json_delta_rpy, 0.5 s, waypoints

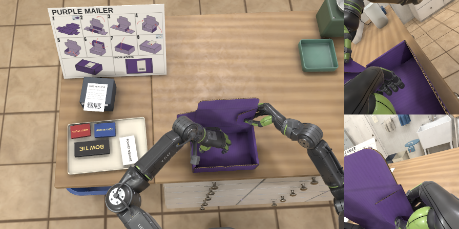R 553 -31 1049, 1 86 -51, 100 -2 -2, 7, tips 15 41 121, 20 63 125, 4 63 124, -13 62 121, -27 63 109. L 469 87 960, -8 -1 -100, -5 100 0, 60, tips 10 -12 125, 21 -85 126, 4 -88 126, -12 -87 122, -28 -88 109. Base. Camera 97 266 2286, 37 -3 -93, -7 -100 0

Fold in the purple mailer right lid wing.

{"right": {"position": {"x": -9.8, "y": -17.2, "z": -0.4}, "rotation": {"roll": -0.3, "pitch": 0.0, "yaw": -0.1}, "grip": 0.59, "thumb": {"thumb_x": 0.5, "thumb_y": -33.3, "thumb_z": 2.3}, "index": {"index_x": 0.0, "index_y": 17.1, "index_z": 0.1}, "middle": {"middle_x": 0.0, "middle_y": 17.4, "middle_z": 0.0}, "ring": {"ring_x": -0.1, "ring_y": 17.5, "ring_z": 0.1}, "little": {"little_x": 0.0, "little_y": 16.6, "little_z": 0.3}}, "left": {"position": {"x": -1.9, "y": 36.4, "z": 65.4}, "rotation": {"roll": -2.5, "pitch": 2.9, "yaw": 12.6}, "grip": 0.48, "thumb": {"thumb_x": 4.9, "thumb_y": -10.5, "thumb_z": -1.0}, "index": {"index_x": 0.0, "index_y": 8.4, "index_z": -0.5}, "middle": {"middle_x": 0.0, "middle_y": 8.8, "middle_z": -0.4}, "ring": {"ring_x": -1.0, "ring_y": 7.7, "ring_z": 0.0}, "little": {"little_x": 0.1, "little_y": 7.0, "little_z": 0.1}}, "base": {"forward": -0.1, "left": -0.1, "turn_left": 0.0}}
